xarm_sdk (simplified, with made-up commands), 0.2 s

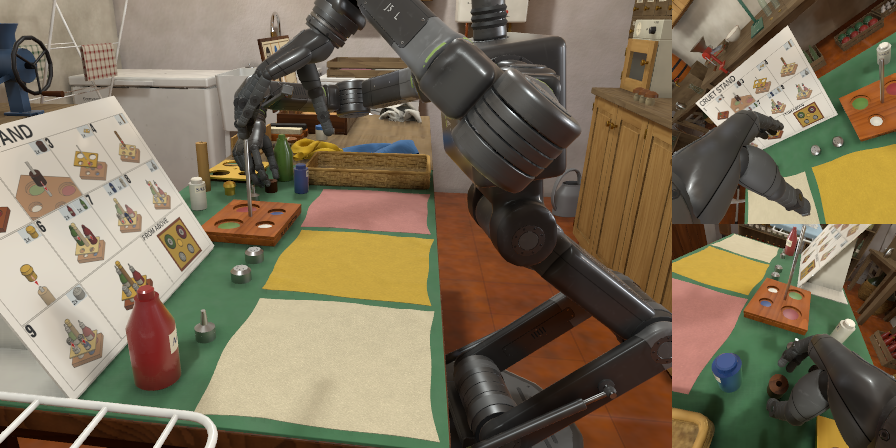R 490 -157 34, -35 13 -93, 34 94 0, 47, tips 15 16 124, 23 78 126, 6 78 125, -10 40 66, -21 39 59. L 415 295 237, 0 0 -100, -100 0 0, 96, tips 15 12 123, 21 -106 124, 4 -106 125, -13 -107 122, -28 -104 102. Base. Camera 365 1066 385, -2 -93 -36, -100 3 0
right.set_servo_cartesian([490.2, -156.6, 33.7, -179.8, -22.0, 159.9])
right.set_gripper_position(412)
right.move_thumb(15.3, 16.3, 124.1)
right.move_index(23.2, 77.9, 125.6)
right.move_middle(6.0, 78.0, 125.0)
right.move_ring(-10.0, 40.1, 66.5)
right.move_little(-21.5, 39.1, 59.5)
left.set_servo_cartesian([415.1, 294.7, 236.6, 179.9, -0.1, -90.0])
left.set_gripper_position(850)
left.move_thumb(15.1, 12.0, 123.1)
left.move_index(21.1, -105.7, 124.2)
left.move_middle(4.0, -106.2, 125.3)
left.move_ring(-12.5, -106.9, 121.5)
left.move_little(-28.1, -104.4, 102.2)
base.move(0.0, 0.0, 0.0)

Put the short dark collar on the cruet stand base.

right.set_servo_cartesian([490.0, -157.2, 22.7, -179.7, -22.0, 159.9])
right.set_gripper_position(409)
right.move_thumb(15.4, 16.7, 124.1)
right.move_index(23.2, 78.2, 125.7)
right.move_middle(5.8, 77.5, 124.9)
right.move_ring(-10.0, 40.1, 66.7)
right.move_little(-21.2, 39.1, 59.9)
left.set_servo_cartesian([414.9, 294.9, 236.6, 180.0, -0.1, -89.9])
